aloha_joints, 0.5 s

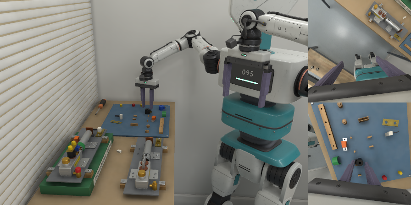R joints 68 124 -90 110 96 -68 -39, 167 -601 47, 0 0 -100, 40 -91 0, 40. L joints 127 29 -83 113 130 -98 89, 291 78 324, 0 0 -100, 0 -100 0, 128. Torso joints 398. Base. Camera 1098 562 664, -60 -71 -37, -76 65 0
[2.219, 0.502, -1.451, 1.974, 2.271, -1.716, 1.562, 1.00, 1.184, 2.173, -1.575, 1.925, 1.669, -1.193, -0.683, 0.31, 0.398, 0.000, 0.000, 0.000]

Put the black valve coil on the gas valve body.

[2.219, 0.501, -1.451, 1.974, 2.270, -1.716, 1.562, 1.00, 1.180, 2.153, -1.615, 1.915, 1.655, -1.149, -0.677, 0.31, 0.398, 0.000, 0.000, 0.000]
